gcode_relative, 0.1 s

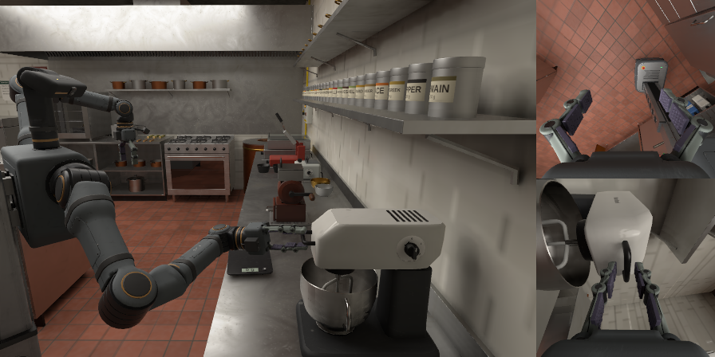R 466 -561 1184, 44 -89 15, -11 11 99, 31. L 402 337 1263, 0 0 -100, 0 -100 0, 106. Camera -146 -1065 1546, 68 69 -25, 71 -70 0

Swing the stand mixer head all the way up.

G4 P0
